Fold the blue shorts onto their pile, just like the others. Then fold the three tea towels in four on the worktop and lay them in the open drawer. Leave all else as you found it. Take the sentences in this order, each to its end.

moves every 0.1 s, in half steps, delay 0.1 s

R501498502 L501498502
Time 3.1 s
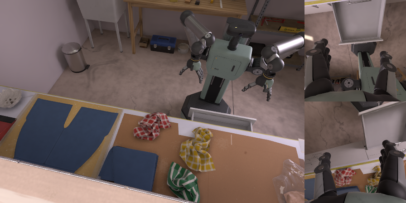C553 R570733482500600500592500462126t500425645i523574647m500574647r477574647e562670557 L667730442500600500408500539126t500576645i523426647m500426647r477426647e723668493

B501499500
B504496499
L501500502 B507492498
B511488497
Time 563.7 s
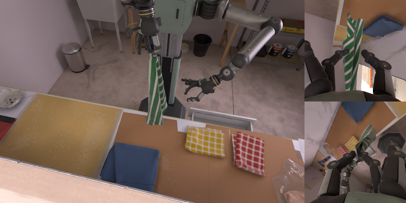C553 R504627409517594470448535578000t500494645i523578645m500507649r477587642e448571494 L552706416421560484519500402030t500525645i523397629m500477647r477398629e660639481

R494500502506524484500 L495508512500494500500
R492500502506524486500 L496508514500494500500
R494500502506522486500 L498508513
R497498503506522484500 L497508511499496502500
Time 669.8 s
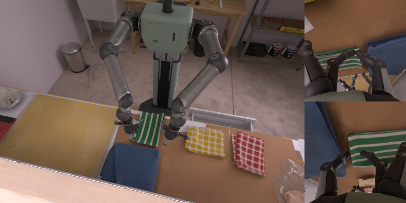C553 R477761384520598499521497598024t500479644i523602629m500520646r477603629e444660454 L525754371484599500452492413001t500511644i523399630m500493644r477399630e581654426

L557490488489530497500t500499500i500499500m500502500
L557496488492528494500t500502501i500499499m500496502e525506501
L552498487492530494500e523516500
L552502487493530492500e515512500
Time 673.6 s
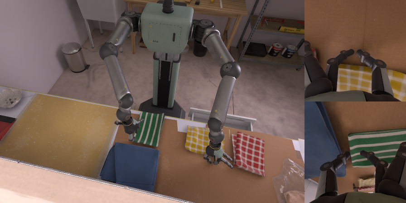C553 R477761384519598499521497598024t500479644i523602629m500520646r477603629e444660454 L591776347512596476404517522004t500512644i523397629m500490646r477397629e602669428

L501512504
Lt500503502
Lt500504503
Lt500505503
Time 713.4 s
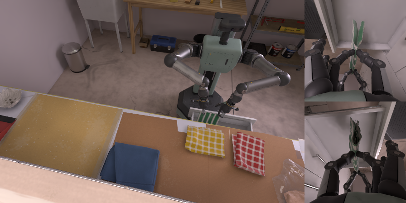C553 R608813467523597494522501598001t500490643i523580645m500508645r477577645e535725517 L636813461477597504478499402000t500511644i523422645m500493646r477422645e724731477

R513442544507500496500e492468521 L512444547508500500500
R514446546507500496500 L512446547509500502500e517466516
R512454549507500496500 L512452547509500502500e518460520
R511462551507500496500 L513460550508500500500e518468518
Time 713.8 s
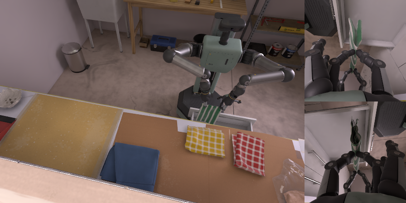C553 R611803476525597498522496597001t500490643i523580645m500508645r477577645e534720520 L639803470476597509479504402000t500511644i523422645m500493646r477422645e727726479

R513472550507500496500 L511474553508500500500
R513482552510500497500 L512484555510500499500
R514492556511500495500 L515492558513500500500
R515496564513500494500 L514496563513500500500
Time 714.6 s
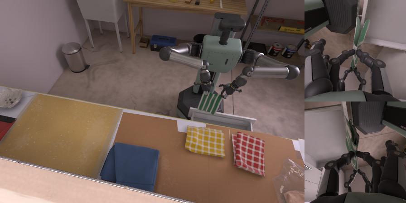C553 R617797503532594513522479595001t500490643i523580645m500508645r477577645e526721527 L645797497476594526479521405000t500511644i523422645m500493647r477422645e737725484

R513516559 L511514559
R512528555 L512530555
R510538541 L507538540
R505540524 L504540522502500499500
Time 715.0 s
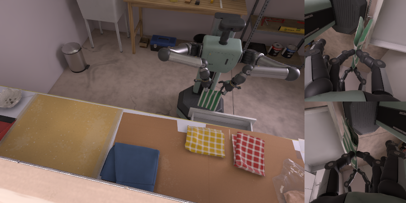C553 R619802514533593516521476595001t500490643i523580645m500508645r477577645e525723528 L647802508476593529479524405000t500511644i523422645m500493647r477422645e740728484

R501540510502500499500 L503540510
R501536504 L501536504
R501532502 L501532502
R501528502 L501528502
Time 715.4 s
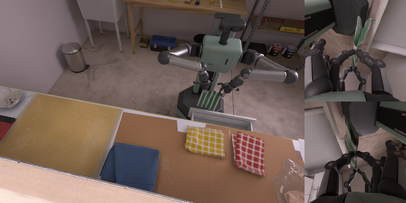C553 R620811516534593517521475595001t500490643i523580645m500508645r477577645e525728525 L648810509476593530479525405000t500511644i523422645m500493647r477422645e739733482

R501522502 L501522502
R500516500 L501516502
R501508502 L501508502
hold
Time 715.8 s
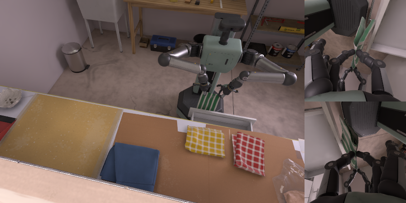C553 R620815516534593517521475595001t500490643i523580645m500508645r477577645e525732523 L648815510476593530479525405000t500511644i523422645m500493647r477422645e738736481

hold
hold
hold
hold
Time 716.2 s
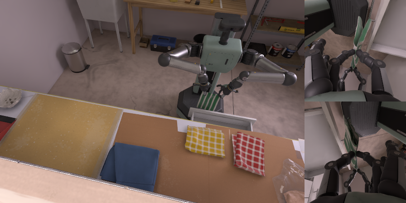C553 R620815516534593516521475595001t500490643i523580645m500508645r477577645e525732523 L648815510476593529479525405000t500511644i523422645m500493647r477422645e738737481

hold
hold
hold
hold
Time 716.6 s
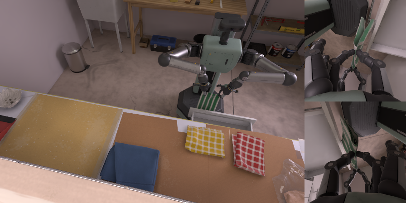C553 R620815516534593516521475595001t500490643i523580645m500508645r477577645e525732523 L648815510476593529479525405000t500511644i523422645m500493647r477422645e738737481

hold
hold
hold
hold
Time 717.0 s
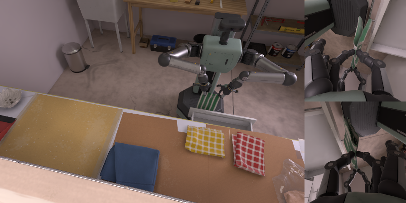C553 R620815516534593516521476595001t500490643i523580645m500508645r477577645e525732523 L648815510476593529479525405000t500511644i523422645m500493647r477422645e738737481

hold
hold
hold
hold
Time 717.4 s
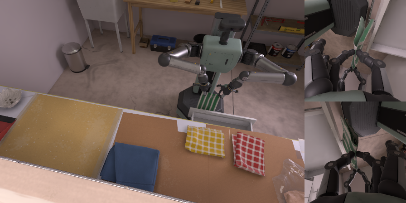C553 R620815516534593516521476595001t500490643i523580645m500508645r477577645e525732523 L648815510476593529479525405000t500511644i523422645m500493647r477422645e738737481

hold
hold
hold
hold
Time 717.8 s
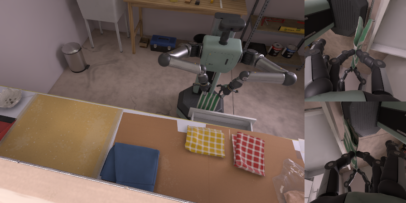C553 R620815516534593516521475595001t500490643i523580645m500508645r477577645e525732523 L648815510476593529479525405000t500511644i523422645m500493647r477422645e738737481

hold
hold
hold
hold
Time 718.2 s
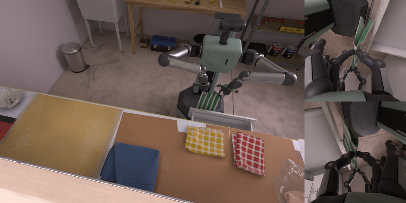C553 R620815516534593516521475595001t500490643i523580645m500508645r477577645e525732523 L648815510476593529479525405000t500511644i523422645m500493647r477422645e738737481

hold
hold
hold
hold
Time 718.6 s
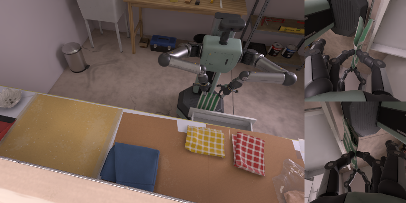C553 R620815516534593516521475595001t500490643i523580645m500508645r477577645e525732523 L648815510476593529479525405000t500511644i523422645m500493647r477422645e738737481

hold
hold
hold
hold
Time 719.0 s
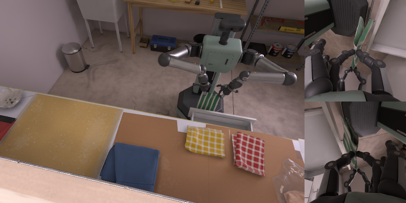C553 R620815516534593516521475595001t500490643i523580645m500508645r477577645e525732523 L648815510476593529479525405000t500511644i523422645m500493647r477422645e738737481

hold
R498500494498500501500 L499500496
R497502488 L497502488498500501500
R495504485 L495504483
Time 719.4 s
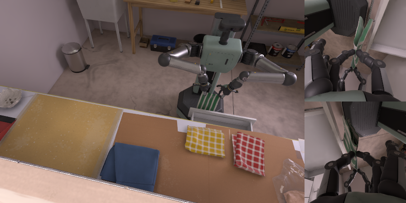C553 R620815515533593516521476595001t500490643i523580645m500508645r477577645e525732523 L648815509476593529479524405000t500511644i523422645m500493647r477422645e738737481

R494504481498500501500 L496504480498500499500
R495506474e507496496 L495506474
R493508471497500503500 L493508471496500499500
R492508465 L492510465
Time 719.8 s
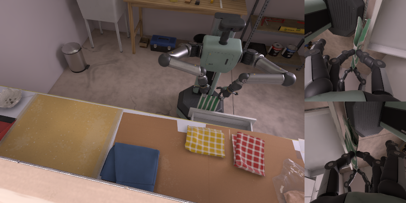C553 R618817510533593515522477595001t500490643i523580645m500508645r477577645e526732523 L646817503477593528479523405000t500511644i523422645m500493647r477422645e737737480

R493510460497498503500 L491510461496500499500
R491514457 L491514457496500499500
R488516451497500503500 L490516453496500499500
R487518450495500504500 L489518449496500499500
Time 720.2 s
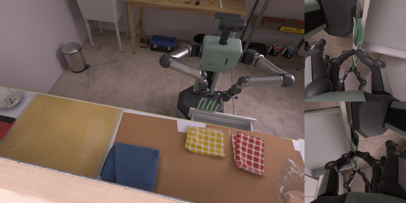C553 R616820500531594514521479596001t500490643i523580645m500508645r477577645e528732520 L645820494477594525479521404000t500511644i523422645m500493647r477422645e734738479

R490520451 L487518450496500499500
R490524453496500501500 L488522451496500499500e479500492
R488526453497500503500 L491526455496500499500
R489528455e520508482 L490528457
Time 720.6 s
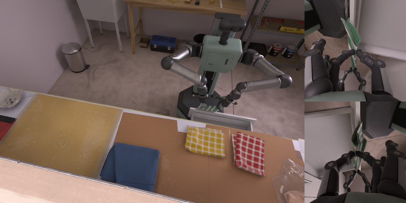C553 R614825489529595511521482596001t500490643i523580645m500508645r477577645e530735517 L642825483478595523479518404000t500511644i523422645m500493647r477422645e730739477

R492534459e520510482 L492534459498500499500
R493538460499500502500 L493540460
R491542463 L491542461499500498500
R492542467 L492542465
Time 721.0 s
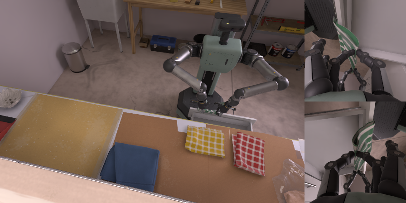C553 R612833479528595511521483596001t500490643i523580645m500508645r477577645e535737513 L640833473479595522479518404000t500511644i523422645m500493647r477422645e725742475

R492546471501500502500 L493544471498500499500
R494546473 L495546474498500499500
R495548476499500502500 L495548476499500498500
R494550479 L494550479499500498500
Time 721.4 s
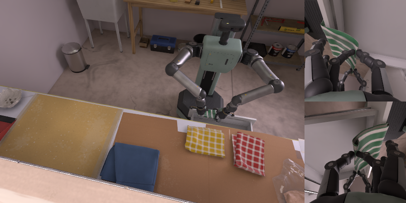C553 R610845472526596512521482596001t500490643i523580645m500508645r477577645e540744509 L638845466481596522479518404000t500511644i523422645m500493647r477422645e718748473

R496550478499500502500 L496552478
R496552478 L496552478498500499500
R495550476501500502500 L495550476498500499500
R493548475501500502500 L493548475498500499500
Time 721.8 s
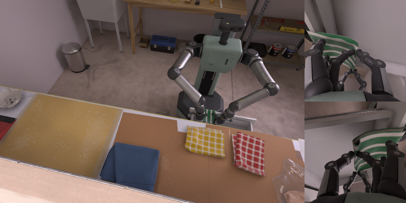C553 R609857466525596512521482596001t500490643i523580645m500508645r477577645e545751505 L637857460482596522479518404000t500511644i523422645m500493647r477422645e712755472

R495544474499500502500 L494544473498500499500
R492538467495500504500 L494538466496500499500
R491534461492500502500 L493534460492500500500
R489530455490500503500e528518488 L491528455490500501500
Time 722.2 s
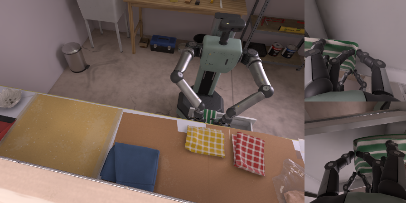C553 R608865460524597510522485596001t500490643i523580645m500508645r477577645e549755503 L636865454483596520479516404000t500511644i523422645m500493647r477422645e707759471

R488526453490500503500e530516487 L488526453490500501500
R489522449490500503500e532518489 L488524451490500501500
R488520451490500503500e530520489 L490520451490500501500
R490518451488500503500e532516489 L490516451488500501500
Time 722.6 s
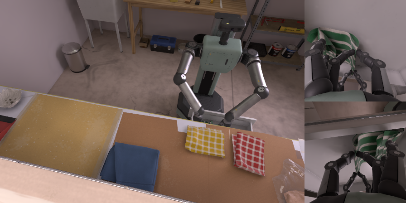C553 R605872448522598503522492597001t500490643i523580645m500508645r477577645e556760500 L633872441482598512478508403000t500511644i523422645m500493647r477422645e699763472

R490516453489500505500 L490516453490500501500
R491514455491500505500 L491514455490500501500
R490512459491500505500 L490510459490500501500
R492510465490500503500 L492510465491500498500
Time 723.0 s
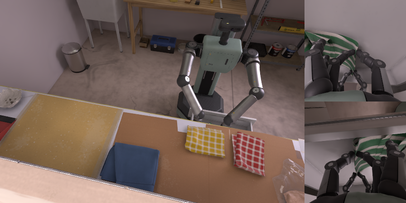C553 R603875437518598497521499598001t500490643i523580645m500508645r477577645e563763499 L631875431481598505478501402000t500511644i523422645m500493646r477422645e692766472

R493506469492500502500 L493508469491500498500
R495506474495500504500 L492506473492498500500
R496506480495500504500 L496504478494498500500
R497504484 L497502484496500499500
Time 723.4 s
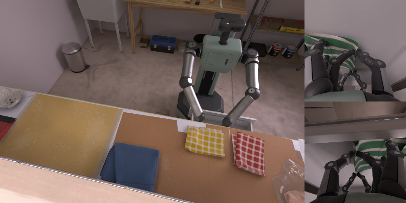C553 R601877431517598493521503598001t500490643i523580645m500508645r477577645e567765498 L629877425482598501479497402000t500511644i523422645m500493646r477422645e688768473

R496500487496502501500 L499502488
L499500496498500501500
R500498500
hold
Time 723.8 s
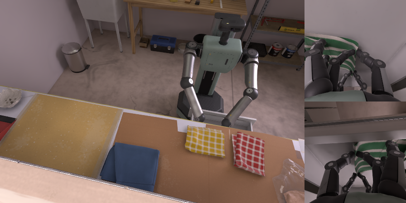C553 R601878429516598491522505597001t500490643i523580645m500508645r477577645e569767498 L629878423482598499478495402000t500511644i523422645m500493646r477422645e685769474

L501498502
hold
R502492506 L502492506
R500486508 L503486510
R501480510 L503480510
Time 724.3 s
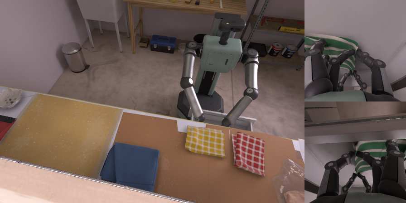C553 R601877429516598491522505597001t500490643i523580645m500508645r477577645e568766498 L629877423482598499478495402000t500511644i523422645m500493646r477422645e686769474

R502476514499500498500 L503476512501500502500
R503470516 L505470515
R503466518 L504466520501500502500
R506462521499498498500 L504460520e523470493
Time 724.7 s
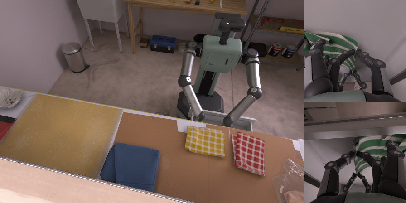C553 R602871432517598490522506597001t500490643i523580645m500508645r477577645e562760499 L629872426481598499479495402000t500511644i523422645m500493646r477422645e693763472

R505458524 L505456524501500502500
R503452526501500498500 L505454526
R506448527 L508450527501500502500
R507446531499500498500 L507446531501500504500
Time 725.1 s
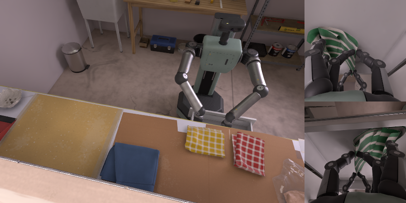C553 R602863436518598490522506597001t500490643i523580645m500508645r477577645e556755500 L630863430480598499478495402000t500511644i523422645m500493646r477422645e699758471

R508444533499500496500 L508442533
R505442532 L508442533
R507442531 L508444533502500499500
R508444533502500499500e486464510 L506444534502500501500
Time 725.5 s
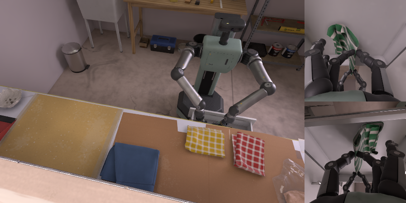C553 R604851443520598490522506597001t500490643i523580645m500508645r477577645e548747504 L632851437478598499479494402000t500511644i523422645m500493646r477422645e708750471

R508444533e485462513 L508444533
R508444535502500499500 L508442533
R508444535 L506444536502502499500
R508444535501500498500 L506444536
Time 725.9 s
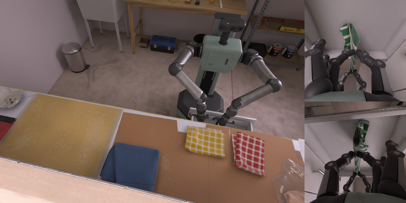C553 R605839450520598491522505597001t500490643i523580645m500508645r477577645e544739507 L633839444478597500479495402000t500511644i523422645m500493646r477422645e714743472

R506446536 L508446535502500501500e521470508
R507446538 L509446537e524468510
R509446537 L507446540
R509446539504500499500 L507446540504500501500
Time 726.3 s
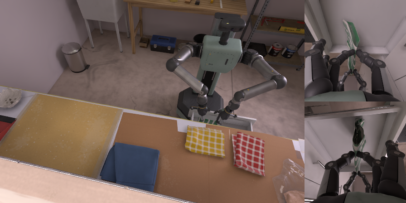C553 R607827458521597491522504597001t500490643i523580645m500508645r477577645e539732511 L635827452477597501478496402000t500511644i523422645m500493646r477422645e720736474

R509446539505500496500 L509448539506500500500
R510444541505500496500 L510446541506500500500
R510440543507498496500e491468519 L508440541506500500500
R509442543507498496500 L509442543508500500500
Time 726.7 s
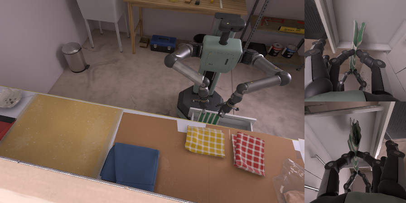C553 R609815466523597493522501597001t500490643i523580645m500508645r477577645e536726516 L637815460477597504478499402000t500511644i523422645m500493646r477422645e724731477

R509444543507500496500 L509442545508500500500
R511450545508500498500 L509450545506500500500
R512454547508500498500 L510456547506500500500
R510466549507500496500 L512466549508500500500e516484512
